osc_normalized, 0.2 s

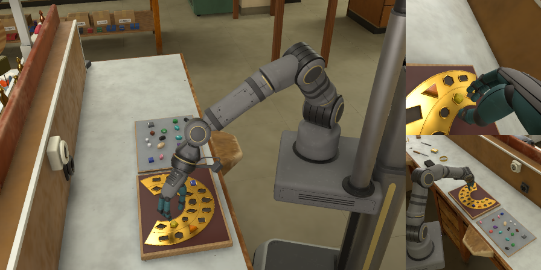R 416 403 54, -2 -2 -100, 54 84 -3, 26, tips 13 22 105, 20 65 107, 6 57 105. Base. Camera 154 1106 808, 20 -79 -57, -97 -23 -3

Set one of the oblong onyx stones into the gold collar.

[-0.002, -0.005, 0.009, 0.004, -0.006, 0.000, 0.42, 0.000, 0.000, 0.000, 0.001, -0.043, -0.008, 0.000, 0.000, 0.000, 0.000, 0.000, 0.000]
